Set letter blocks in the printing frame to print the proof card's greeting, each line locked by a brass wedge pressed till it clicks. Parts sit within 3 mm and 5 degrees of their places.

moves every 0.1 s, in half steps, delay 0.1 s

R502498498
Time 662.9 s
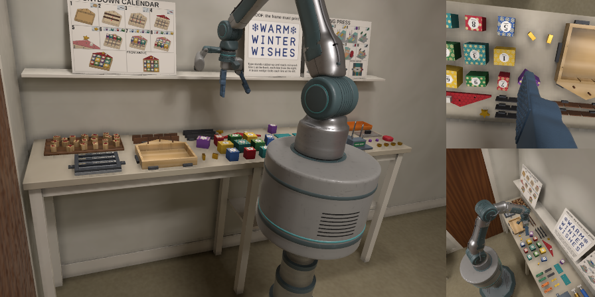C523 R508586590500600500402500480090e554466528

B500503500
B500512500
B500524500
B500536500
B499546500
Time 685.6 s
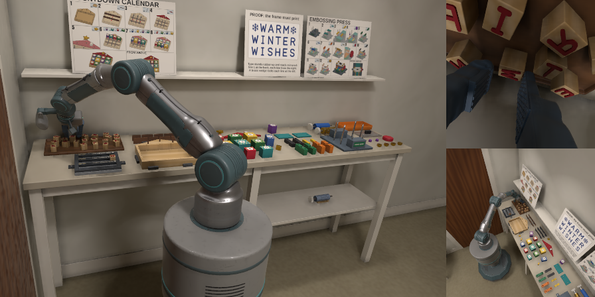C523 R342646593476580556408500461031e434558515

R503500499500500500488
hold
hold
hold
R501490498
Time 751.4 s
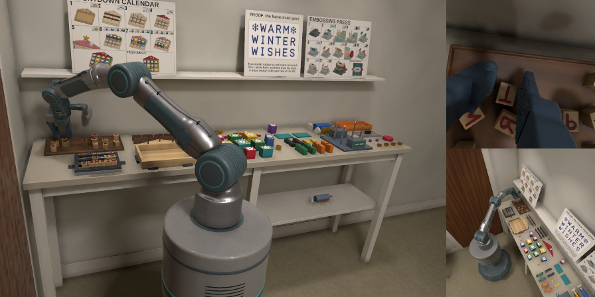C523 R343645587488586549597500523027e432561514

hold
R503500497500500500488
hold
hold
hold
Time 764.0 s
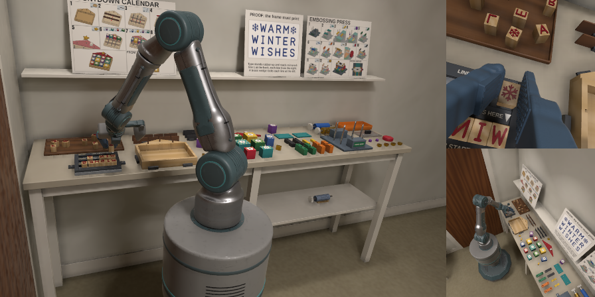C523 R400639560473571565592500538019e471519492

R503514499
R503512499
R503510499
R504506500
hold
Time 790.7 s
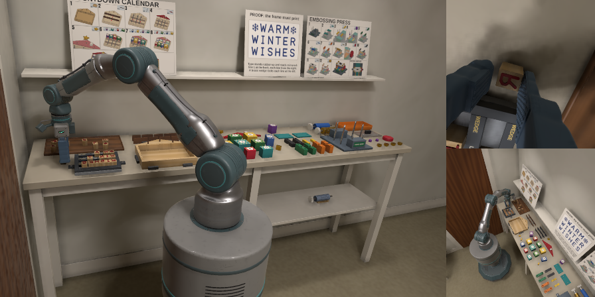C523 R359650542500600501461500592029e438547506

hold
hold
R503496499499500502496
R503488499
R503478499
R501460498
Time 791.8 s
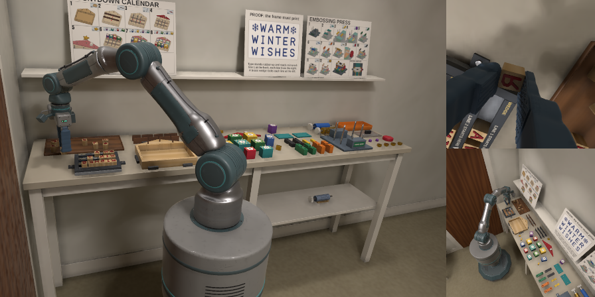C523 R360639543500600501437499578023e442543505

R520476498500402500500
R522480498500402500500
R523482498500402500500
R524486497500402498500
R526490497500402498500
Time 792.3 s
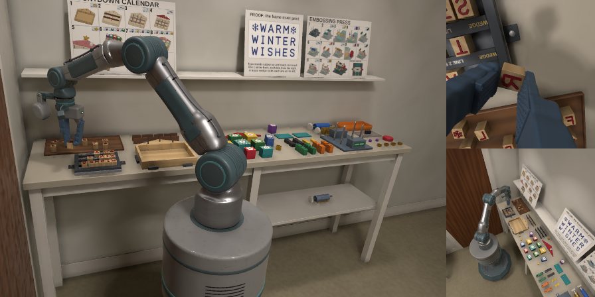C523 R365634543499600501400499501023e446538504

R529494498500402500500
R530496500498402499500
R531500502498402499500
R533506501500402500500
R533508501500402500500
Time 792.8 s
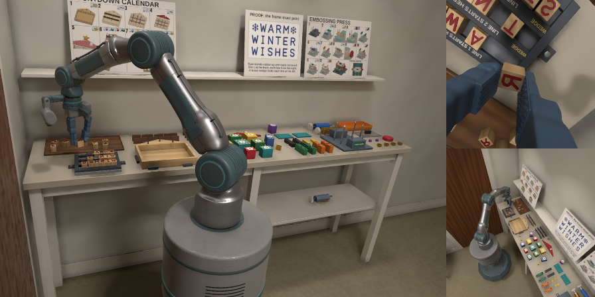C523 R372633543500600500436500423023e451534503

R534510503500402500500
R534514505500406500500
R530516507500416500500
R524514506502430500500
R518510503502452498500
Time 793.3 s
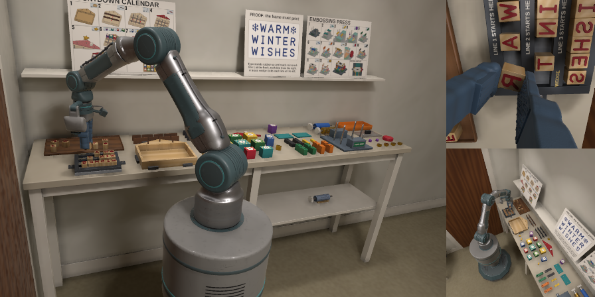C523 R380637544499600500515500401023e455531503

R512506501501472498500
R506502500500488500500
hold
hold
R501496498500500500500
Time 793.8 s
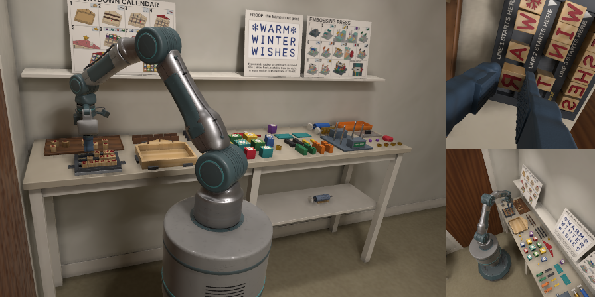C523 R382640545500600501539501408023e456531504

hold
R501498498
R503508499497500501500
R503520499495500502500
R502524501
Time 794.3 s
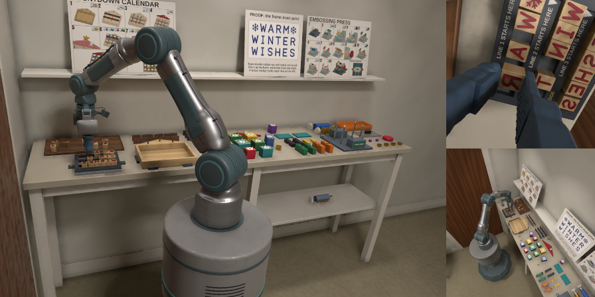C523 R382640545500600500539500408023e455531504

R503518499
R502514496
R503512499
R504508500
R508504501
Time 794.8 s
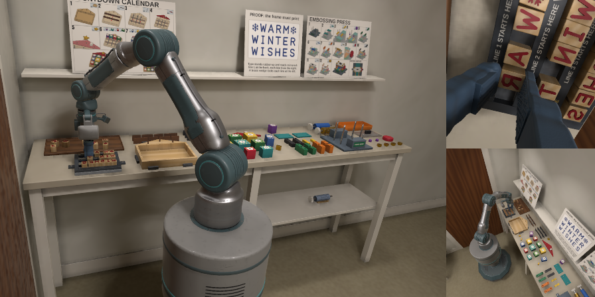C523 R382646545499600498539499408023e454533506

R512500503
R516498504
R517498505
R516498504
R512498503
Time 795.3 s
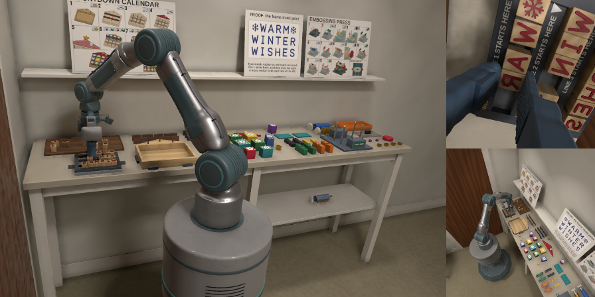C523 R384647546499600498539499408023e455532506

hold
hold
hold
R501498498500500500510
R502498496500500500504
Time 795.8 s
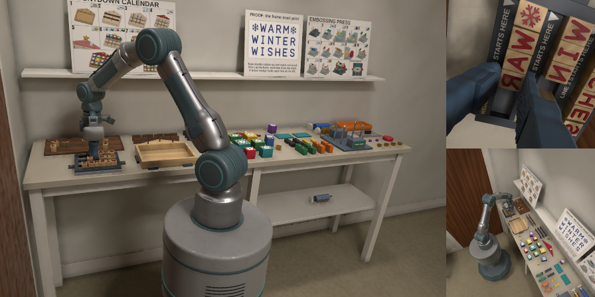C523 R386647547499600498539499408023e455532506

R502494496
R503490497
R503476499499498502500
R503458499
R498454516506520502504
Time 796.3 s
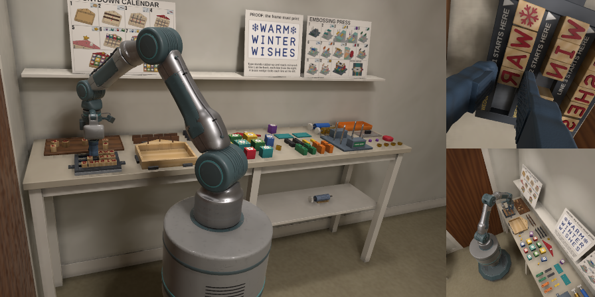C523 R386644546499600498540498408027e456531506

R492470549513556505500
R487488576516580510500
R484494587517590514500
R484496587517590517500
R484496588518590520500
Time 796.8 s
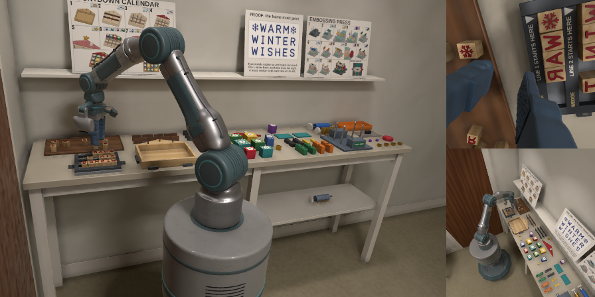C523 R383639562494599511482510402031e458531508

R487500590516590523500
R486502592515588528500
R489504586513580530500
R493504572512568527500
R493504553509552520500
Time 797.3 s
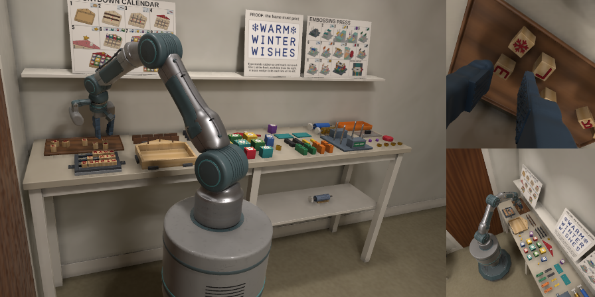C523 R379640585488595529418507444031e455536514

R496502533507532516500
R498500517504516509500
R502496505503506503500
hold
hold
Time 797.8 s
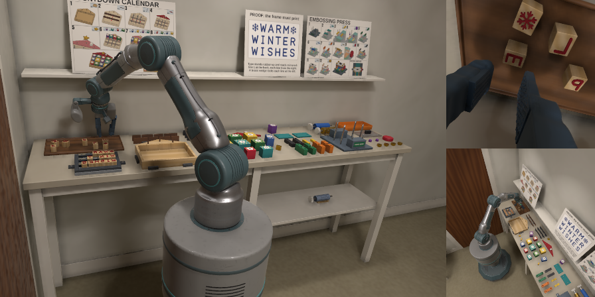C523 R378641592486592536407500463031e454538517

hold
R503506499
R503516499499500502500
R503522499
R503522499
R503518499
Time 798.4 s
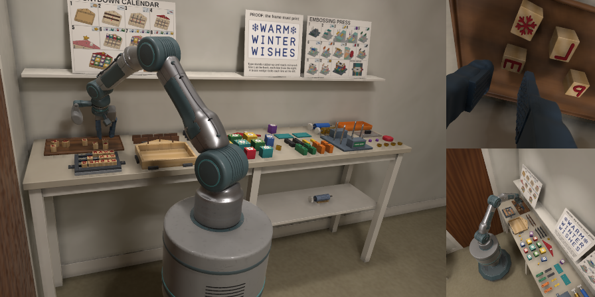C523 R378644592486592535407500463031e453539517

R503512499
R503504499
R503500499500500500488
hold
hold
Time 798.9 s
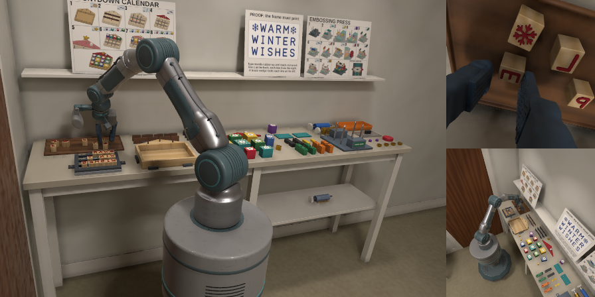C523 R378648592486592535407500463031e453540518

hold
hold
R501488498500500500496
R501478498
R503460499
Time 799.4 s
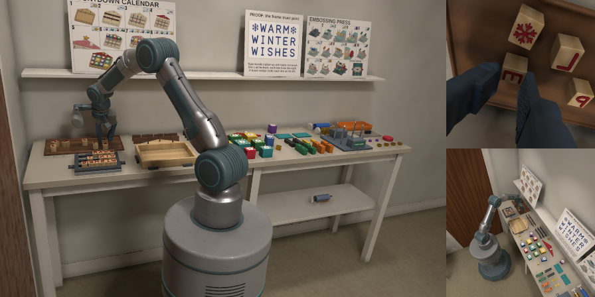C523 R378647592486593535407500463023e453540518

R503452493500496500500
R500458455496470494500
R499474416491442490500
R498484394489426490500
R501488393488422492500
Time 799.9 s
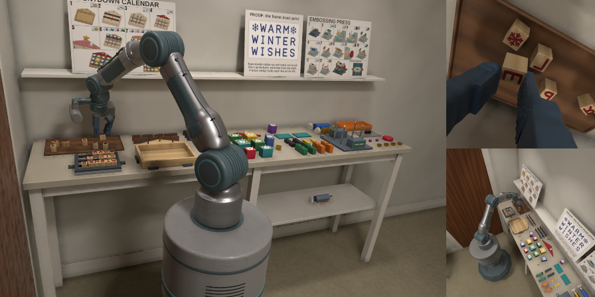C523 R378638581482594528421503439023e457534513

R501490394490422494500
R501492397492422497500
R501494397494422502500
R502496400494424505500
R503498401497424509500
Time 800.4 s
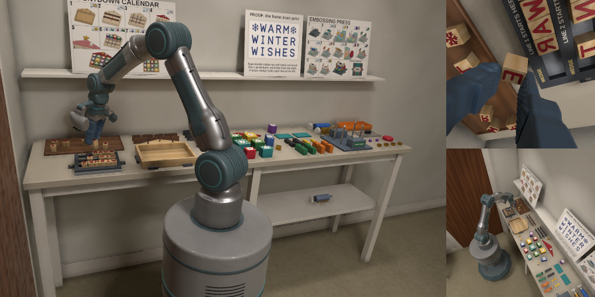C523 R377637554473596506478500402023e463527505

R503502406498426511500
R504502418498438512500
R503504434499450512500
R501502455498466508500
R502500473498478506500
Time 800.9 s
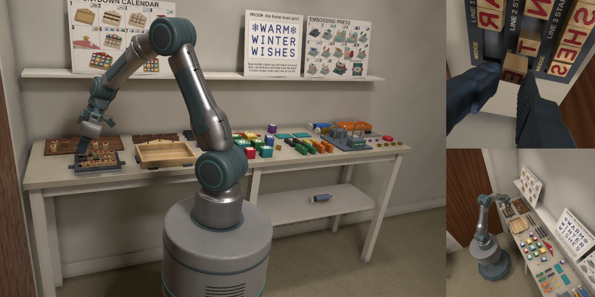C523 R378638534465593489533501406023e466524500

hold
R504498495
hold
hold
R501508498
R499520497498502499500
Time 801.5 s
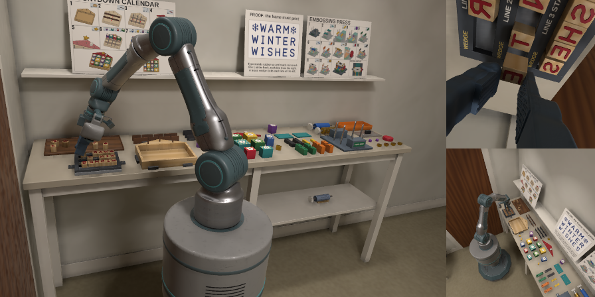C523 R378638531465592486539500408023e467524500

R499524497
R500518500
R503514499
R504512500
R506508500
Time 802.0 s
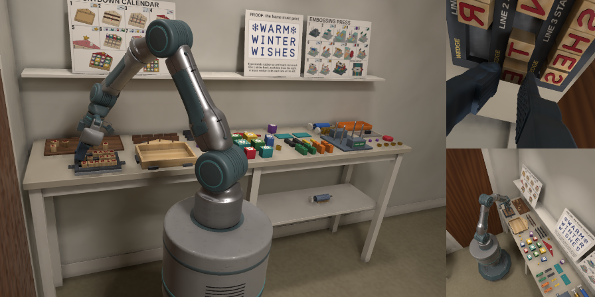C523 R377644531465593485538499407023e464526502

R508506501
R514502503
R517498505
R517496505
R517496505
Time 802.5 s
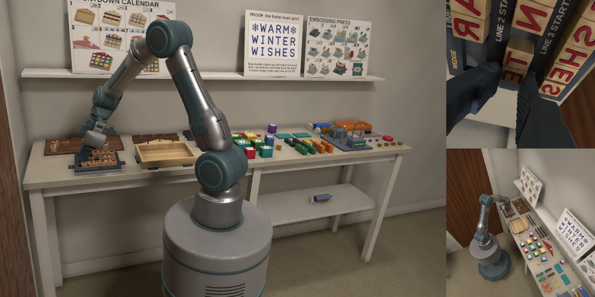C523 R379645532465592485538499407023e464526503

R517498505
R517498505
R512498503
R506498500
hold
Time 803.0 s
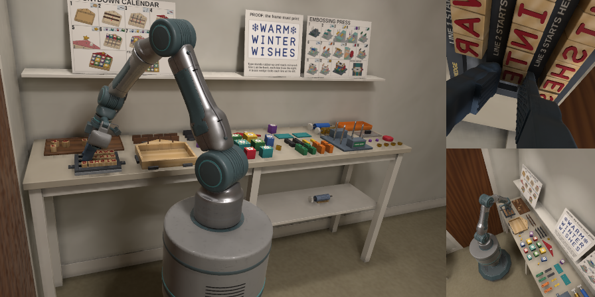C523 R383645534465592485538499407023e466525503

hold
R501498498500500500510
R501496496500500500504
R503494497
R503490497
R503478499
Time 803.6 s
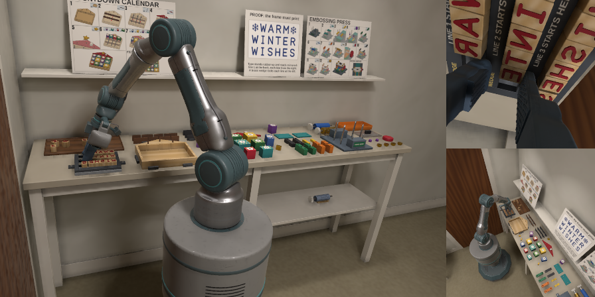C523 R383645534465593485538499407033e466525503

R501458498
R479454515502510501504
R440470543504530500500
R406488566504546501500
R395496573503552503500
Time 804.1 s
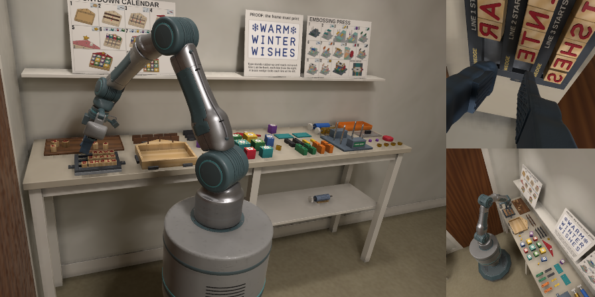C523 R378638537464593490529500404028e466524502

R398496573505552505500
R400498574505552509500
R399502574504552512500
R399506576503550514500
R406506569504546513500
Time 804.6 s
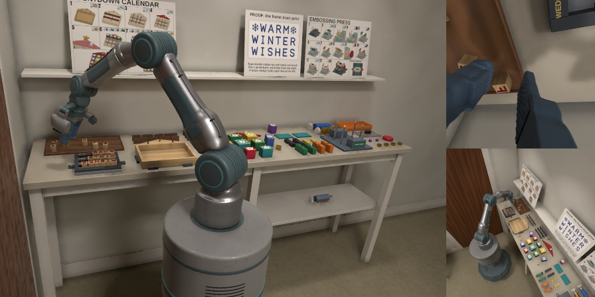C523 R351638557460591509483503401031e450537508

R420506558504540514500
R441504544503530514500
R464502528502518510500
R483500515503510505500
hold
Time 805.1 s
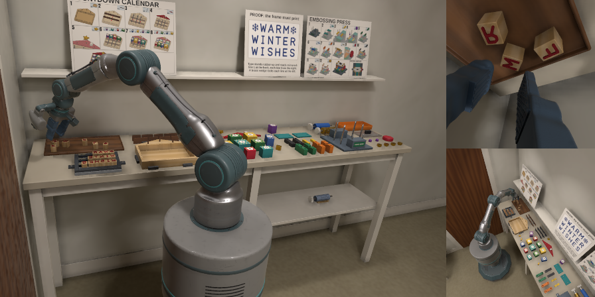C523 R332640570457587523454500411031e439550513

R500498500
hold
hold
R502506499501500502500
R502514499
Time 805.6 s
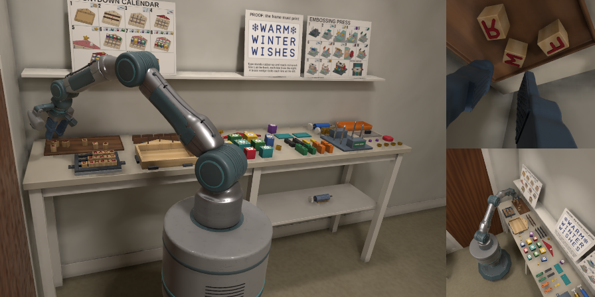C523 R331640571456587525452501412031e438551513

R504522500
R504522498
R502518499
R502512499
hold
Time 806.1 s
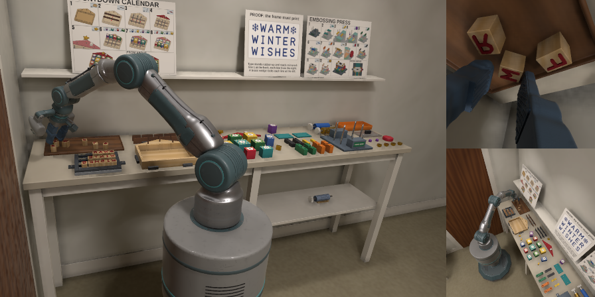C523 R331646571456586525452501412031e437553513

R504500498500500500488
hold
hold
hold
hold
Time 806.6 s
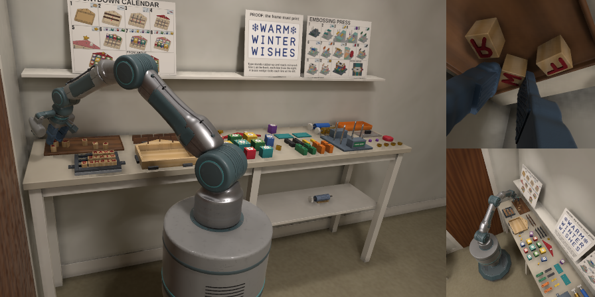C523 R331647571456586525452501412023e437553513

hold
R502496499
R502488499
R502478499
R502460499
R509450495500496500500
R539456476499480498500
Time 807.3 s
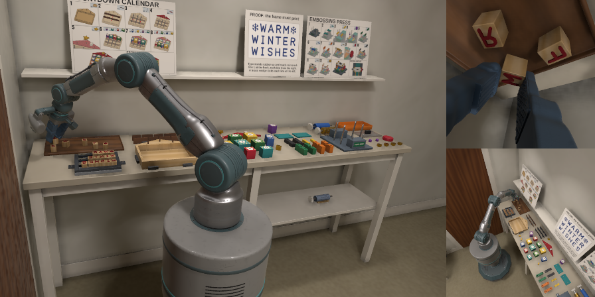C523 R331642571456586525452501412023e437552513

R573472454497462495500
R593480445497452493500
R598486441497450493500
R596492442497448497500
R597494443498448498500
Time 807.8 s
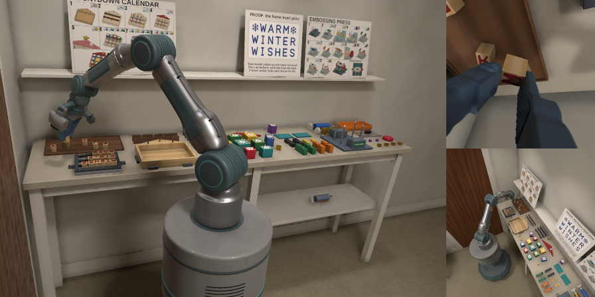C523 R351636560454588508486502401023e451537510

R597498443496448500500
R596500444496448502500
R585504451498454504500
R570502460499462504500
R549502471499474504500
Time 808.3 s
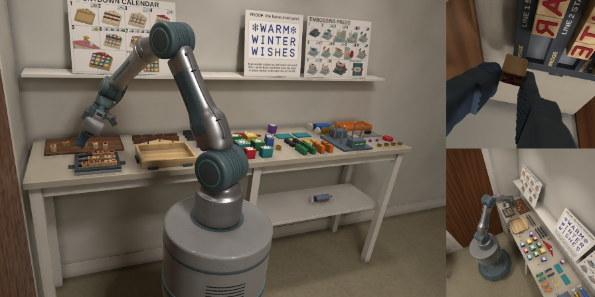C523 R373637547453587487529501404023e465527508

R529502482497484501500
R514500490
R506500496500498500500
hold
hold
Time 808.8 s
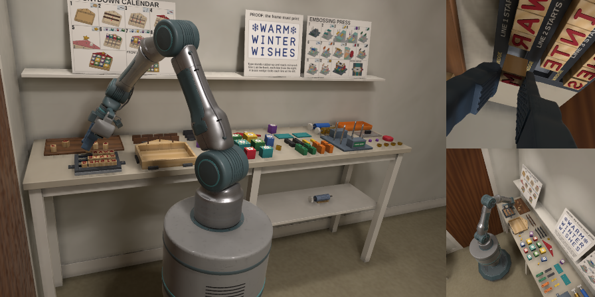C523 R379638543453586481539501408023e468525508

R503508499
R502518501
R502522501
R503518499
R503514497
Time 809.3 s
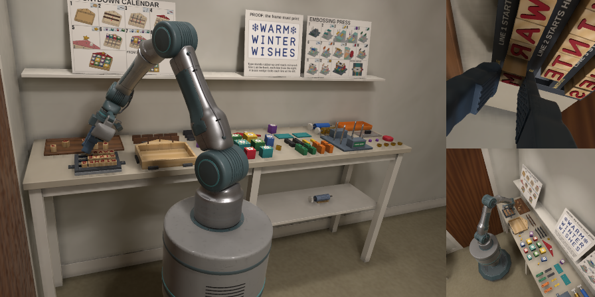C523 R379641544453586481539501408023e467526509

R503512499
R504510500
R504506500
R504502500
R504500500
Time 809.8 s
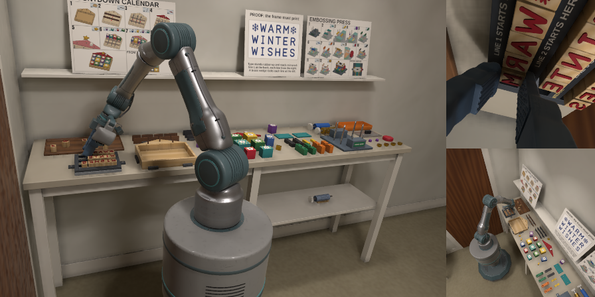C523 R379645544453586481539501408023e466528510

R504498500
hold
hold
hold
R501496498501500498510
R501496498501500498504
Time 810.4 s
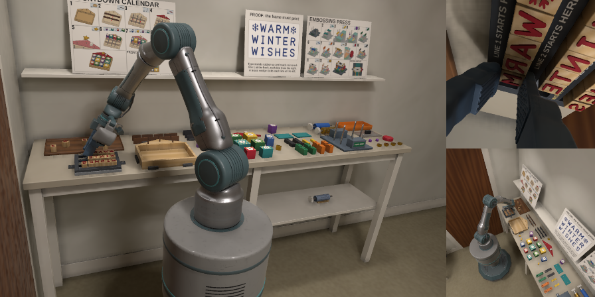C523 R379645544453586481539501408023e466528510

R503494497
R505490498499500502500
R504478500
R503460499
R486458514514484497505
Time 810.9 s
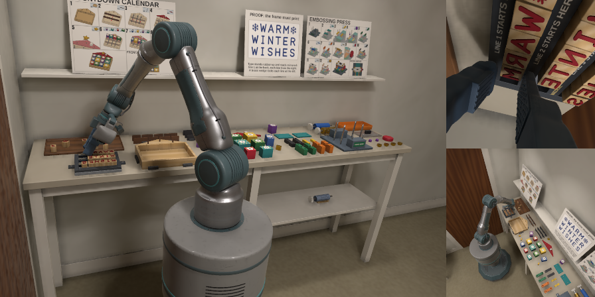C523 R380642544453586481538501408027e466527509

R458474539536458491500
R433496561550436484500
R424504570553426480500
R425506570552424477500
R426508570549422474500
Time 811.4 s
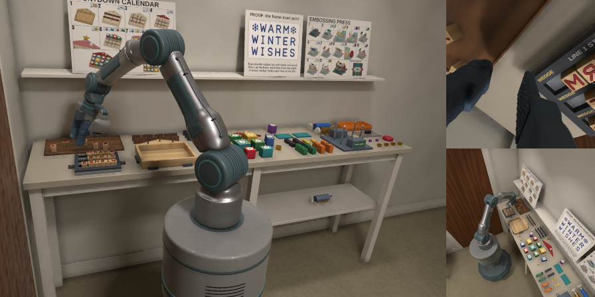C523 R366639557470595495577521439032e457533511

R431512567541428472500
R441514559533438475500
R456510542523454480500
R475506527516470487500
R487502513509484493500
